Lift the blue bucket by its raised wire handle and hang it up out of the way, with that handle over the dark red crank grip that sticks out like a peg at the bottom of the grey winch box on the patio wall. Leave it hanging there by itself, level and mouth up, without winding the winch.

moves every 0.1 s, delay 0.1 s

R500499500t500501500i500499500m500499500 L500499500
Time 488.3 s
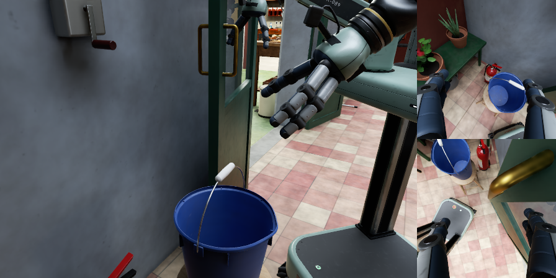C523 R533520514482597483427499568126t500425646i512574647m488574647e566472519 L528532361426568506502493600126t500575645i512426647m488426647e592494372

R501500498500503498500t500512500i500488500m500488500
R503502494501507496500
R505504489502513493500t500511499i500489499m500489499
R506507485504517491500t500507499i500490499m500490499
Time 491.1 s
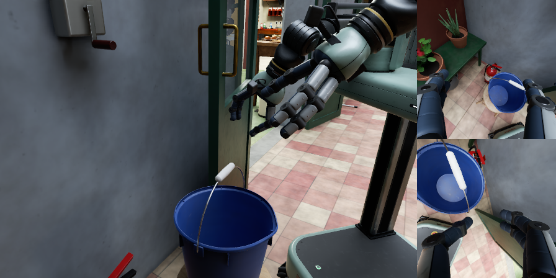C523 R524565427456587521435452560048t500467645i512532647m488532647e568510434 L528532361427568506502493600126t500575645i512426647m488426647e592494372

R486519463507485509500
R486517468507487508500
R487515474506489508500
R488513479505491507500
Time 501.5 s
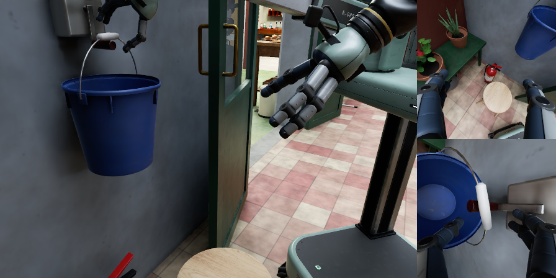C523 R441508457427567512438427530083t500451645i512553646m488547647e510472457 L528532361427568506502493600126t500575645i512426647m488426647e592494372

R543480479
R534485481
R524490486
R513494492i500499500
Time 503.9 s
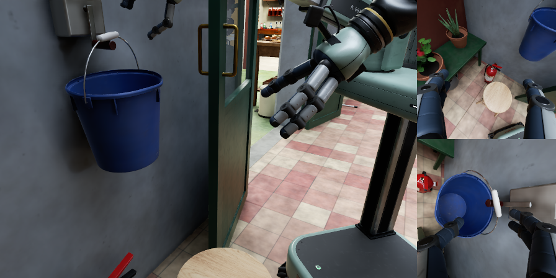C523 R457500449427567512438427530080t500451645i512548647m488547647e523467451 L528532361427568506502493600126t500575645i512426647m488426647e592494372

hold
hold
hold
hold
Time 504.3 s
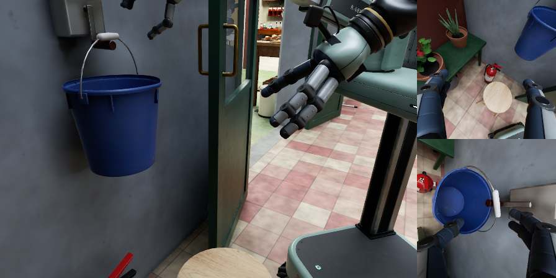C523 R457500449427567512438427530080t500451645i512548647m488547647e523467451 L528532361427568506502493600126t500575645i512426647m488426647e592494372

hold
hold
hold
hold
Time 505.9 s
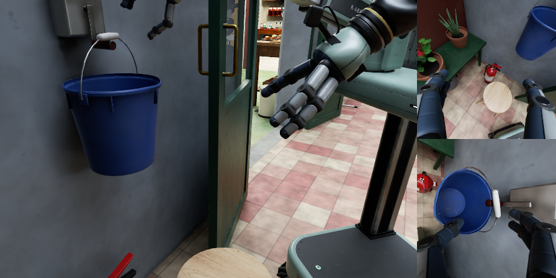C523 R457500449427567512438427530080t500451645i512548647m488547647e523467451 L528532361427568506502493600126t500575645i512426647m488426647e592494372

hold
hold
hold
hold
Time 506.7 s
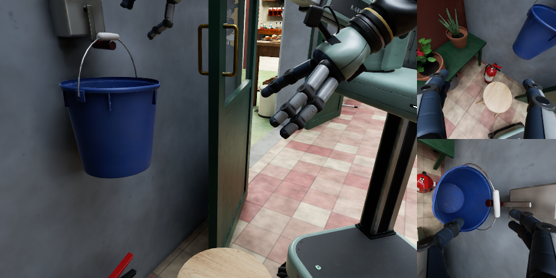C523 R457500449427567512438427530080t500451645i512548647m488547647e523467451 L528532361427568506502493600126t500575645i512426647m488426647e592494372

hold
hold
hold
hold
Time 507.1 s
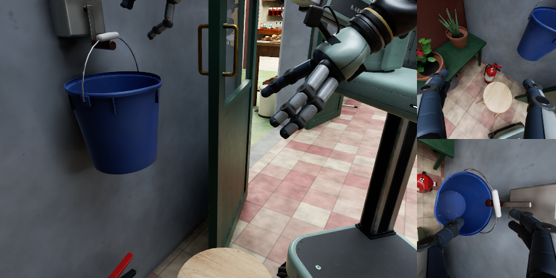C523 R457500449427567512438427530080t500451645i512548647m488547647e523467451 L528532361427568506502493600126t500575645i512426647m488426647e592494372

hold
hold
hold
hold
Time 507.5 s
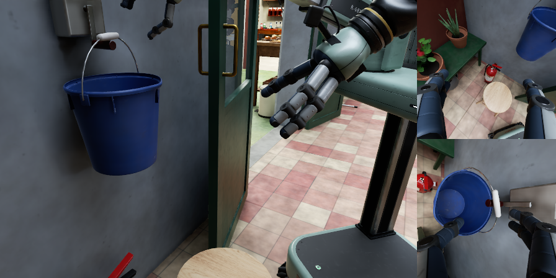C523 R457500449427567512438427530080t500451645i512548647m488547647e523467451 L528532361427568506502493600126t500575645i512426647m488426647e592494372

hold
hold
hold
hold
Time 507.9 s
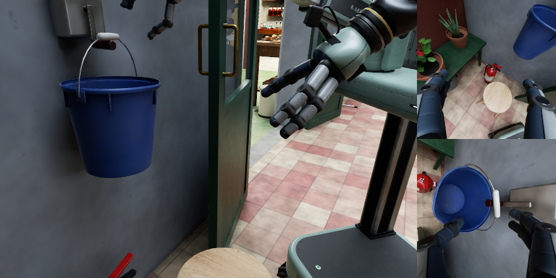C523 R457500449427567512438427530080t500451645i512548647m488547647e523467451 L528532361427568506502493600126t500575645i512426647m488426647e592494372

hold
hold
hold
hold
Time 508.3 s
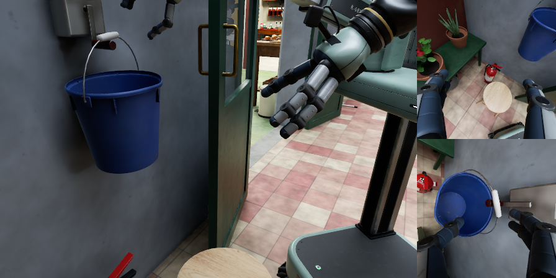C523 R457500449427567512438427530080t500451645i512548647m488547647e523467451 L528532361427568506502493600126t500575645i512426647m488426647e592494372

hold
hold
hold
hold
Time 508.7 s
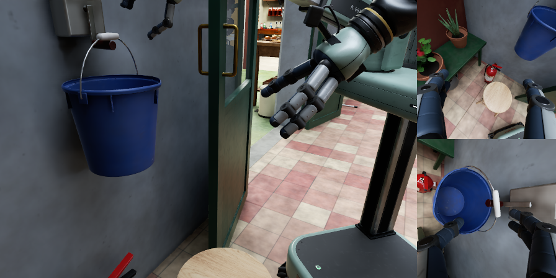C523 R457500449427567512438427530080t500451645i512548647m488547647e523467451 L528532361427568506502493600126t500575645i512426647m488426647e592494372

hold
hold
hold
hold
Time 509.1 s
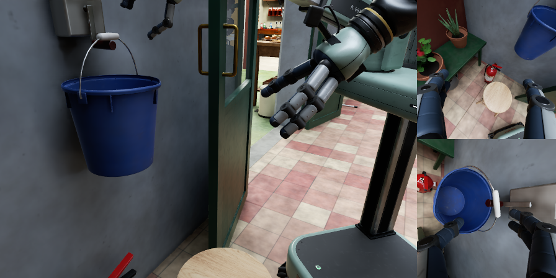C523 R457500449427567512438427530080t500451645i512548647m488547647e523467451 L528532361427568506502493600126t500575645i512426647m488426647e592494372

hold
hold
hold
hold
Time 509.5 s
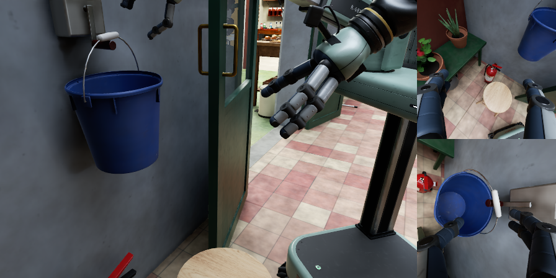C523 R457500449427567512438427530080t500451645i512548647m488547647e523467451 L528532361427568506502493600126t500575645i512426647m488426647e592494372

hold
hold
hold
hold
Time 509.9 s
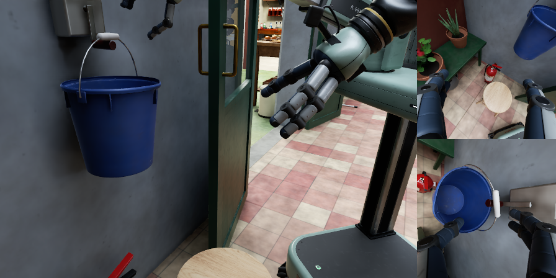C523 R457500449427567512438427530080t500451645i512548647m488547647e523467451 L528532361427568506502493600126t500575645i512426647m488426647e592494372

hold
hold
hold
hold
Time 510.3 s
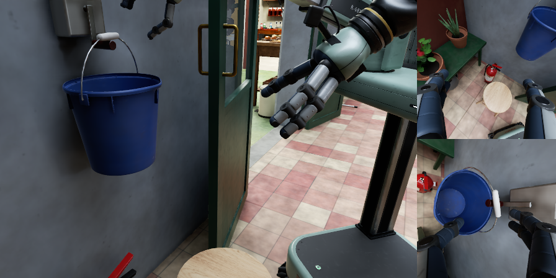C523 R457500449427567512438427530080t500451645i512548647m488547647e523467451 L528532361427568506502493600126t500575645i512426647m488426647e592494372

hold
hold
hold
hold
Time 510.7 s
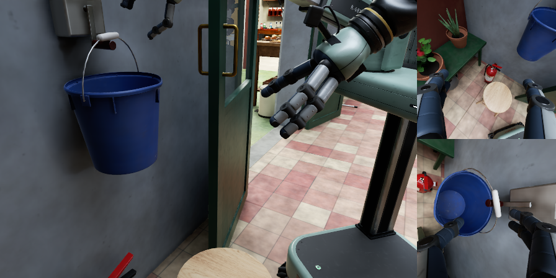C523 R457500449427567512438427530080t500451645i512548647m488547647e523467451 L528532361427568506502493600126t500575645i512426647m488426647e592494372

hold
hold
hold
hold
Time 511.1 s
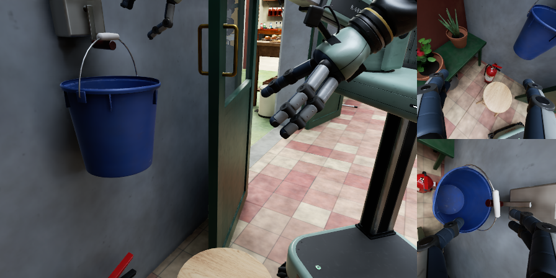C523 R457500449427567512438427530080t500451645i512548647m488547647e523467451 L528532361427568506502493600126t500575645i512426647m488426647e592494372

hold
hold
hold
hold
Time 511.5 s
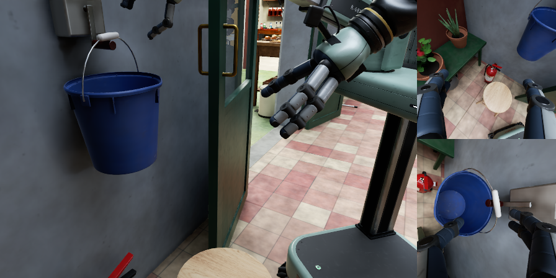C523 R457500449427567512438427530080t500451645i512548647m488547647e523467451 L528532361427568506502493600126t500575645i512426647m488426647e592494372

hold
hold
hold
hold
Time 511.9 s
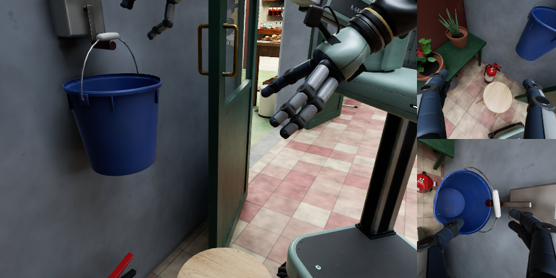C523 R457500449427567512438427530080t500451645i512548647m488547647e523467451 L528532361427568506502493600126t500575645i512426647m488426647e592494372

hold
hold
hold
hold
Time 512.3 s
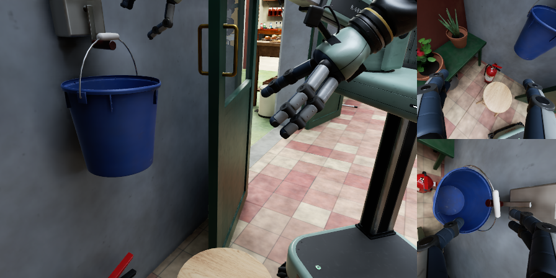C523 R457500449427567512438427530080t500451645i512548647m488547647e523467451 L528532361427568506502493600126t500575645i512426647m488426647e592494372

hold
hold
hold
hold
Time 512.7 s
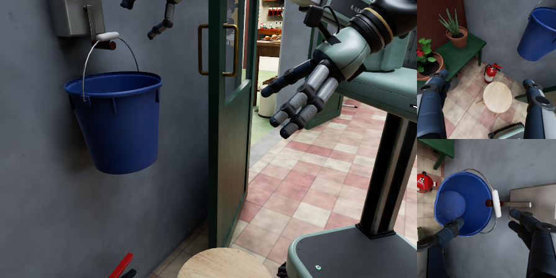C523 R457500449427567512438427530080t500451645i512548647m488547647e523467451 L528532361427568506502493600126t500575645i512426647m488426647e592494372

hold
hold
hold
hold
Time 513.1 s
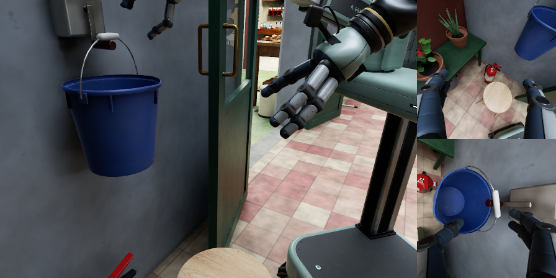C523 R457500449427567512438427530080t500451645i512548647m488547647e523467451 L528532361427568506502493600126t500575645i512426647m488426647e592494372

hold
hold
hold
hold
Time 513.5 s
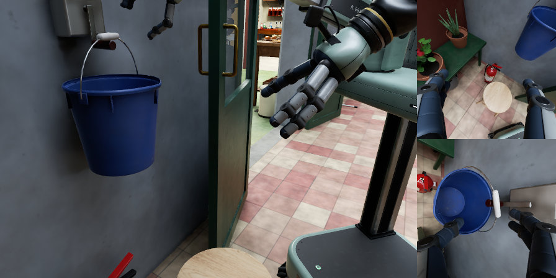C523 R457500449427567512438427530080t500451645i512548647m488547647e523467451 L528532361427568506502493600126t500575645i512426647m488426647e592494372

hold
hold
hold
hold
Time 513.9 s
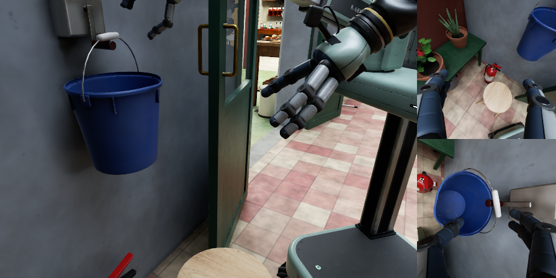C523 R457500449427567512438427530080t500451645i512548647m488547647e523467451 L528532361427568506502493600126t500575645i512426647m488426647e592494372

hold
hold
hold
hold
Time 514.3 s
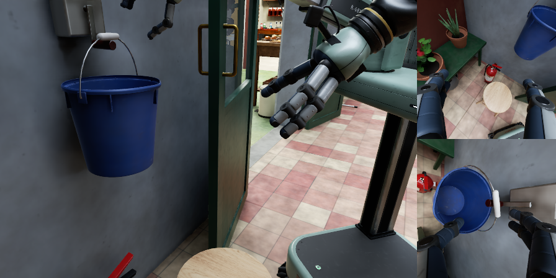C523 R457500449427567512438427530080t500451645i512548647m488547647e523467451 L528532361427568506502493600126t500575645i512426647m488426647e592494372

hold
hold
hold
hold
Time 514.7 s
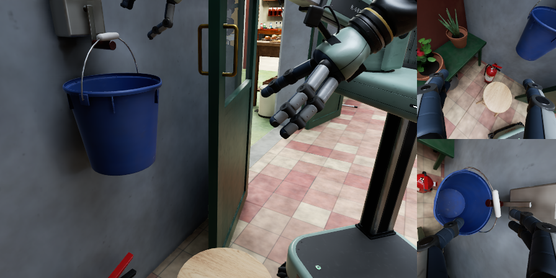C523 R457500449427567512438427530080t500451645i512548647m488547647e523467451 L528532361427568506502493600126t500575645i512426647m488426647e592494372

hold
hold
hold
hold
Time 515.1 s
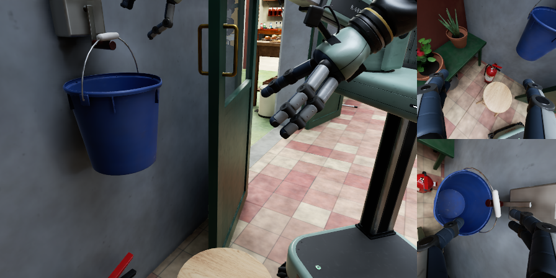C523 R457500449427567512438427530080t500451645i512548647m488547647e523467451 L528532361427568506502493600126t500575645i512426647m488426647e592494372

hold
hold
hold
hold
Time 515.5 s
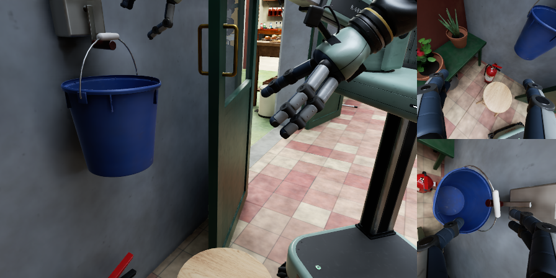C523 R457500449427567512438427530080t500451645i512548647m488547647e523467451 L528532361427568506502493600126t500575645i512426647m488426647e592494372

hold
hold
hold
hold
